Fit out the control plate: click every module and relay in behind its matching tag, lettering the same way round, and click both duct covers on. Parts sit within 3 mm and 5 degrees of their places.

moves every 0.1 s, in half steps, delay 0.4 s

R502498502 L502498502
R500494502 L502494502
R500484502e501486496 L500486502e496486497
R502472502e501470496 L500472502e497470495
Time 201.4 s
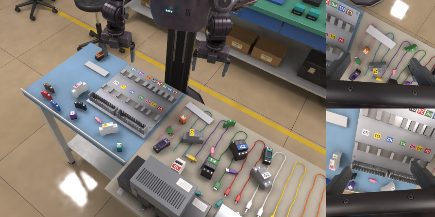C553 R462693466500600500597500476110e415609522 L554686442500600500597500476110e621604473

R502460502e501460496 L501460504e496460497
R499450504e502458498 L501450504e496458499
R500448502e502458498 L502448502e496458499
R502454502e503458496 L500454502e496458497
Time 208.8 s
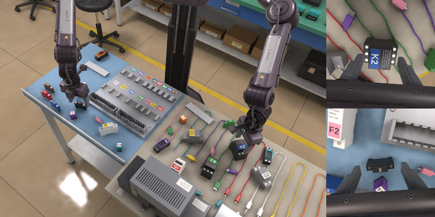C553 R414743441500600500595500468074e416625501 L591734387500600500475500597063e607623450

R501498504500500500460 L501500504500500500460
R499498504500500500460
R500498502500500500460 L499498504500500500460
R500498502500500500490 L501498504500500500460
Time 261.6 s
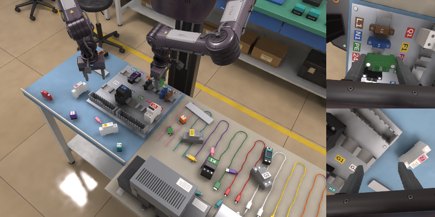C553 R429725465499600506403501475064e401615514 L506729464501600500448500414052e554629415

R464514500496466497500e499504508
R484520501496482497500
R496510501
R502502500498498500500 L502498500
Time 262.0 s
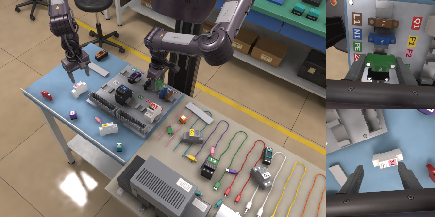C553 R413725465498600502427500432064e400615524 L505734466500600500442500418052e549633417

hold
R504498503
hold
hold
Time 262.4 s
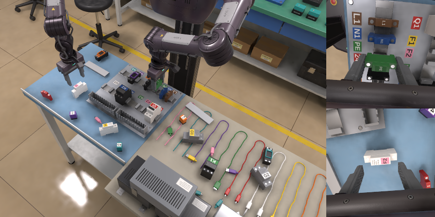C553 R409728465500600500436500423064e400616526 L504734466500600500442500418052e549633417

R504498501
R506496499 L504500501
hold
R504498501
hold
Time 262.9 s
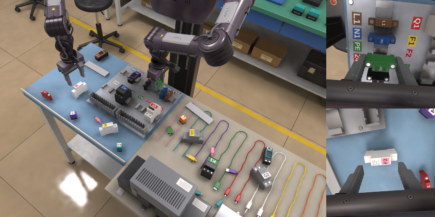C553 R409728465500600500436500423064e400616526 L504734466500600500442500418052e549633417

hold
L504510501
L504522501
L504526501
L504524501
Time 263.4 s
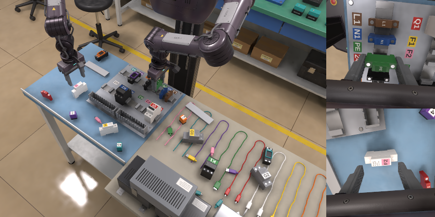C553 R410728465500600500436500423064e400616526 L505734466500600500442500418052e549633417

L502522502
L502520500498500500500
L504520501
L504518503
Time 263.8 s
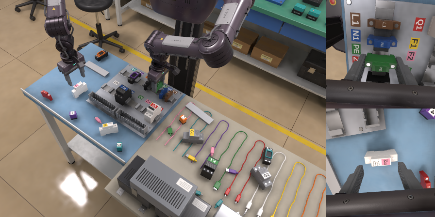C553 R409728465500600500436500423064e400616526 L505738466500600500442500418052e549635418

L502518500
L504522501
L504528501
L504530501
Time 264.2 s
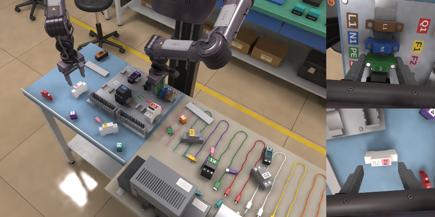C553 R409728465500600500436500423064e400616526 L505743466501600499442500418052e549638419

L504532501
L504530501
L504518501
L504508501
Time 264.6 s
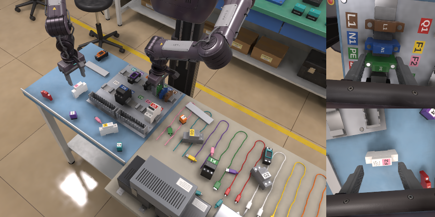C553 R410728465500600499436500423064e400616526 L505744466500600500442500418052e549639419

L504502501
L504498501
Le493492503
hold
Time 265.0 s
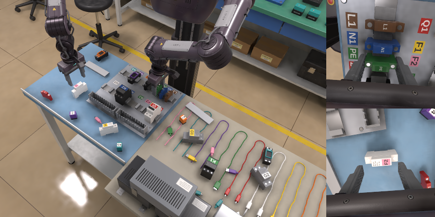C553 R410728465500600500436500423064e400616525 L505744466500600500442500418052e549639419

hold
hold
L502496500
L502494500
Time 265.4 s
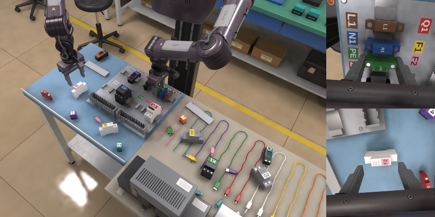C553 R409728465500600500436500423064e400616526 L505744466500600500442500418052e549638419

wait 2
R502508500 L502494500500500500514
R500518500
R500530500
R502538502
R504536503
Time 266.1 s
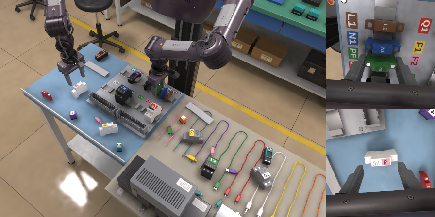C553 R409728465500600500436500423064e400616526 L505744466500600500442500418052e549638419

R504528503
R502516500500500500500
R502508500500500500460 L504500503
R502502500500500500460
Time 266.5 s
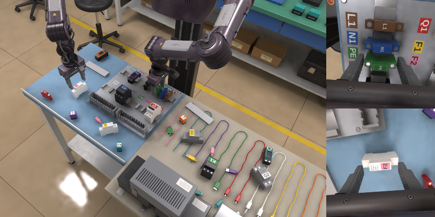C553 R409735465500600500436500423064e400618522 L505743466500600500443500418066e549638419

R504500503500500500460
R504498503500500500460
R502498502500500500460
R502498500500500500490
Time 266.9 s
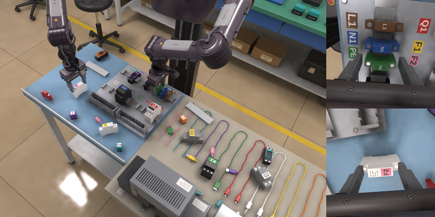C553 R409739465500600500436500423064e401620520 L505743466500600500443500418066e549638419

R502494500500500502490 L502498500
R502484500500500502490 L502486500
R502468500 L502470500500500500497
R506444501500504500500 L507452497500502500500
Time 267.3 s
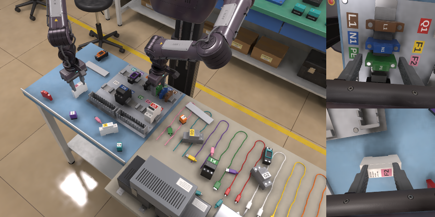C553 R409739465500600500436500423043e401620520 L505743466500600500443500418066e549638419

R512424500500510500500 L516440490500506500500
R528416492500530500500 L536446467500518500500
R547418485502552500500 L558462443500532500500
R562438480502566500500 L570480428500540500500e582448469
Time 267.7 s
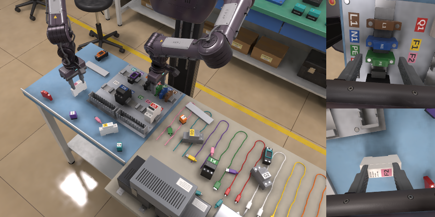C553 R409735465500600500436500423043e401619522 L505739466501600500442500418066e549636418

R567462476500574500500 L575494425500542500500e585452477
R566480480500576500500 L575500427500542500500e590458484
R566488482500576500500 L573498427500542500500e596466493
R566492482500576500500 L570498428500542500500e607484501
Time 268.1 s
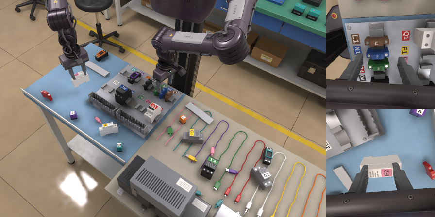C553 R416717462500600500416500445043e400615527 L514728457500600500429500430063e559627412

R566496480500576500500 L574500429500542500500e615500513
R566498478500576500500 L575500427500542500500e610500520
R568498479500576500500 L575500425498542500500e603500527
R568498481500576500500 L575500425498542500500e595508536
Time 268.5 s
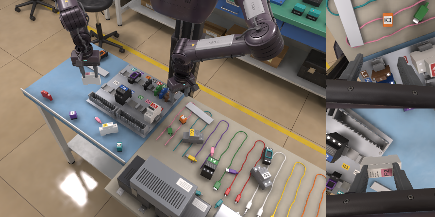C553 R431713458500600500400500500043e401614519 L530728440500600500410500456063e580617409

R564498480498576500500 L575500427500542500500e583504538
R564500482500576500500 L573498427500542500500
R564498480500576500500e526496437 L571498426498544500500e550496530
R564500482500576500500e531492436 L571498426498544498500e542500527
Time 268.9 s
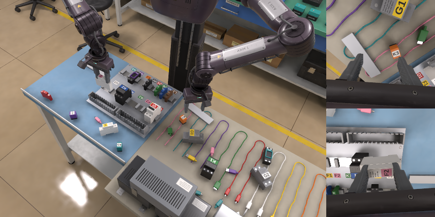C553 R446713453500600500416500555043e403617508 L546728423500600500401500487063e605617413

R564498480500576500500e535488437 L572498429500542498500
R564500482500576500500e538496439 L573498427500542500500
R564504482500576500500e540500444 L573498427500542500500e518504515
R564514482498576500500e544506444 L570498428498542500500e512508512
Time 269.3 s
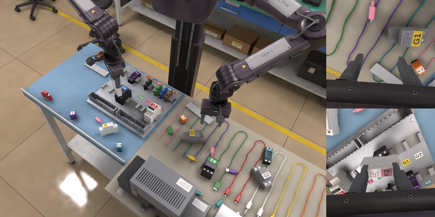C553 R460713448500600500460500592043e408618495 L563728406500600500402500519063e621617422

R560526481498574500500e545520451 L570498430498542500500e502502502
R549544486500562498500 L570498428500544500500e491496492
R534556491500544498500 L569496426500544500500
R517550497498524500500 L568496428498542500500
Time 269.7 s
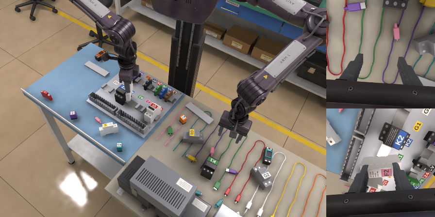C553 R475714443500600500518500598043e416617482 L579728390500600500413500549063e628616427

R506534501498510500500 L566496430498540498500
R499516504 L561496439498536498500e469512479
R499504504 L551496450498532500500
L538498466500524500500
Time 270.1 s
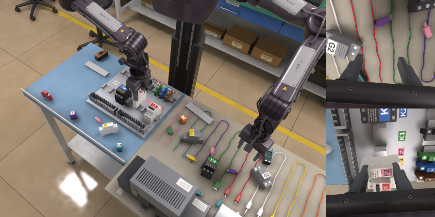C553 R485724440500600501556499583043e425625473 L595728373499600500434499575063e627616426

L524498478500514500500
L511498492
L502496500498502500500
hold
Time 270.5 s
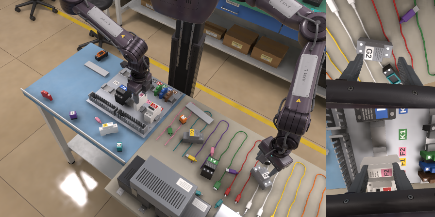C553 R485728440500600500558500582043e426628473 L608728359500600500455500589063e622618423

hold
hold
hold
R498500502 L497498506
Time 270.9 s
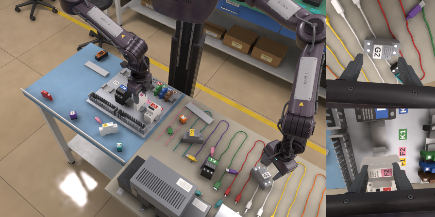C553 R485728440500600500557500582043e426628473 L610728357500600500460500592063e620618421

R495500503 L495498505
hold
hold
hold
R499506504
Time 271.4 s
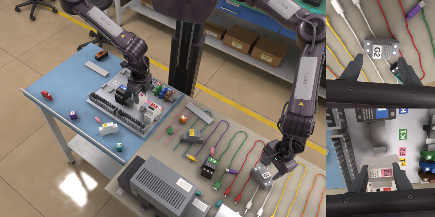C553 R485728440500600500557500582043e426628473 L610728357500600500460500591063e620618421

R499516504
R499520504
R500518502
R500518502
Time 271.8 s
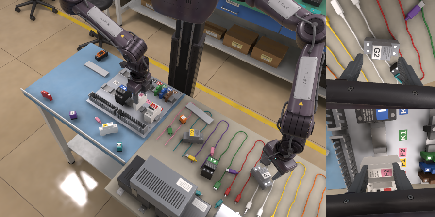C553 R484728440500600500557500582043e426628473 L610728357500600500460500591063e620618421

R500518502500500502500
R499518504
R499518504
R499524504 L499498504
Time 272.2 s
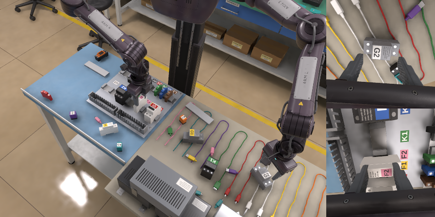C553 R484733440500600500557500582043e427630473 L610728357500600500460500591063e620618421

R499528504
R499528504
R499530504
hold
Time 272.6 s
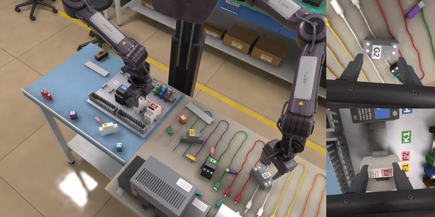C553 R484735440499600500558501582043e428632472 L610728357500600499460500591063e620618421

R499528504
R499518504
R499506504
R499500504
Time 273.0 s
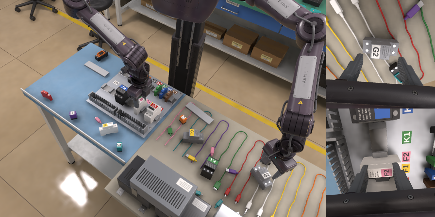C553 R484736440499600500558500582043e428632472 L610728358500600499460500591063e620618421

R499494504e501490496
R499492504
hold
hold
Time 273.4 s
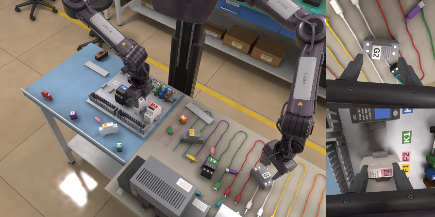C553 R484736440499600500558500582043e428632473 L610728357500600500460500591063e620619421

R499492504500498500514 L499508508
L499520508500500498500
L499536506
L497546504
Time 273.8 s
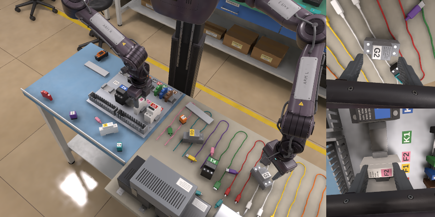C553 R484736440499600500558500582043e428632472 L610728357500600500460500591063e621618421

L499544504
L498532502
L498520502
L499510504500502500460
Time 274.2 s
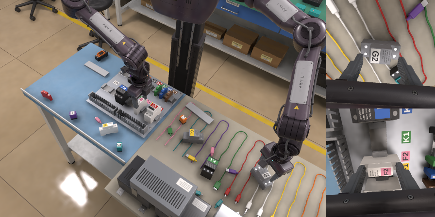C553 R484735440499600500557500582057e428631472 L610734358500600500460500591063e619621420

L501502504500500500460
L499498504498500500460
R500500502
L499496504500500500500
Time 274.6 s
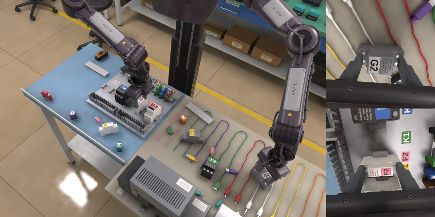C553 R484735440499600500557500582057e428631472 L610741358500600500460500592063e615626419

L500496502500500500460
L499498504500500500460
L499496504500500500490
R499496504 L499494504500500500490
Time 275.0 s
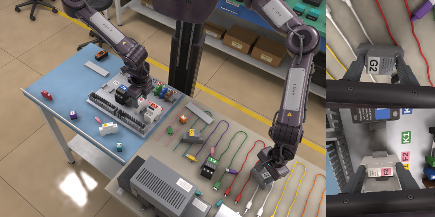C553 R484735440499600500557500582057e428631472 L610742358500600500460501592049e615626419

R499486504 L499484504500500500490
R498472502500500500486 L497468504
R494452501500498500500 L495446505500498500500
R486440500500488500500 L489428508500494500500
R461452494500464498500 L472420520500484500500
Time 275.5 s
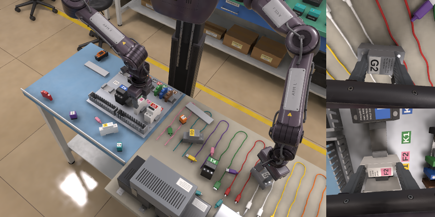C553 R484735440499600500557500582057e428631472 L610742358500600500460500592043e615626419

R434476485500440498500 L450422534500472500500
R420496481500430500500e479466517 L430434543500462500500
R418508479500428500500 L417452549500454500500
R421514477500426500500 L412468553502450500500
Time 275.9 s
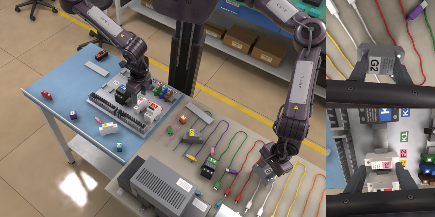C553 R483726439499600500553500585047e425626473 L609731358500600500458500591043e620620421

R423516477500426500500 L412478555502450500500
R420514479498426500500 L410486556500448500500
R420514481498428500500e495482505 L410490556500448502500
R420514481500428500500e501484496 L410492556500448502500
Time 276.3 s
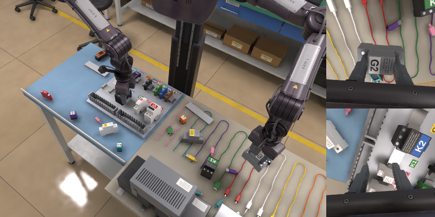C553 R467724435500600500506500600043e419618478 L594717367501600499435501576043e627615426

R422514479500426500500 L408494556500446500500
R422514479498426500500 L408496556500446500500
R422512479498428500500e495522505 L408494556500446500500
R432512483500438502500e497532506 L408494556500448500500e440508468
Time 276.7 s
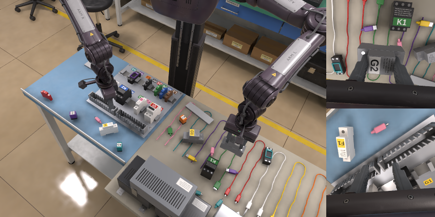C553 R449727430500600500452500588043e417615481 L575714378500600500411500545043e625615424

R443512489500448500500e502524498 L408494556500448500500e436506469
R461506490498460500500e505512495 L408494556500446502500e430508470
R476504496500474500500 L410494556502446502500e422500471
R490500498 L412494557502448500500e409486471
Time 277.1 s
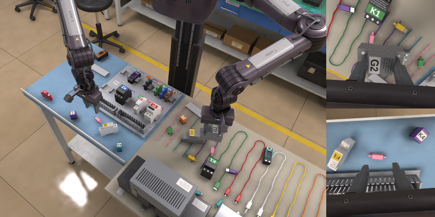C553 R432730424500600500413500549043e416615482 L554713390500600499400500505043e617617419

L412494555500448500500e405486476
R499496504 L410494554500446500500e403490484
R500496502498500502500 L410494554500446500500e402494490
L412496557500446500500e399494498
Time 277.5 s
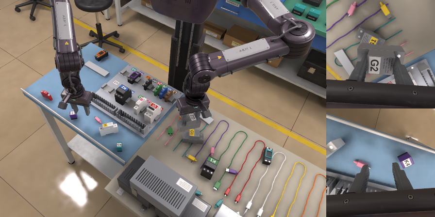C553 R422733422500600501402500520043e416618482 L533712402500600500406500466043e602618412

R501498504500500500500e506502491 L414494553500448500500e404494505
L424496546500454502500e416504509
R504500503 L439504541500462502500e429506511
L461512526500476502500e450498510
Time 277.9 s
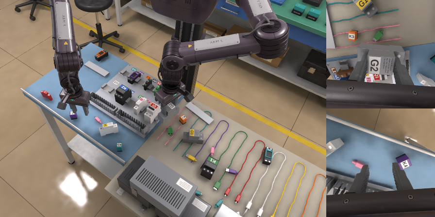C553 R422733421500600500402500519043e416618482 L513711414501600500427500431043e581615409

L484518514500488500500e468504507
L497510506e487506504
L502502502e494504501
L502498500500500502500e498500500
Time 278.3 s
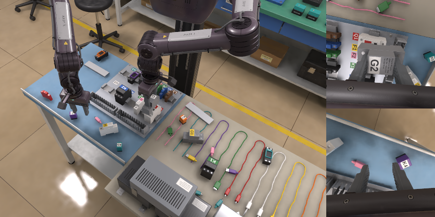C553 R422733422500600500402500519043e416618482 L495712424501600500455500410043e562615410

hold
hold
hold
hold
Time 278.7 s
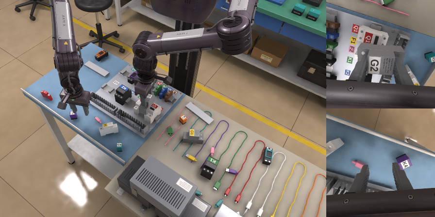C553 R422733421500600500402500519043e416618482 L493714426501600500460500408043e558615411

L506498501
R506498501 L508498499
hold
R504496503
hold
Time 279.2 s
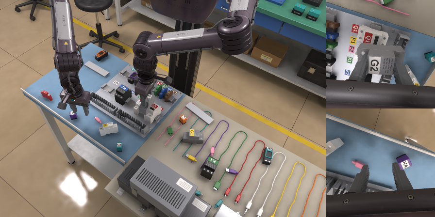C553 R422733422500600500402500519043e416618482 L493714426500600500460500408043e558615411

R502498502
B499498499
B497490494
B493479485
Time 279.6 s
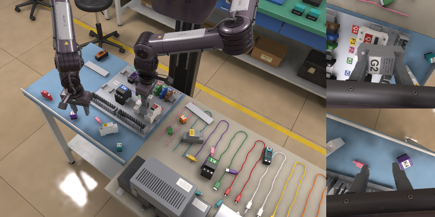C553 R422733422500600500402500519043e416618482 L493714426500600500460500408043e559615411

B489467477
B485457470
B483451466
B482450465
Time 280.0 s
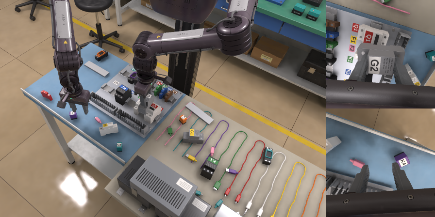C553 R420732424500600500402499520043e415618484 L491715427500600500459500409043e557615412

B483452467
B485457470
B488465476
B492476483
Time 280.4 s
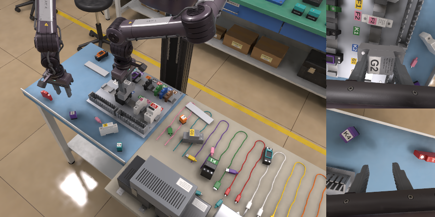C553 R394733451500600500404500529043e398618508 L465714448500600500451500413043e533615424

B496488491
hold
hold
hold
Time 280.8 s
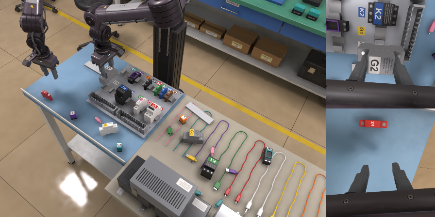C553 R375733476500600500407500537043e382618534 L446714467500600500443500418043e510615438

hold
hold
hold
hold
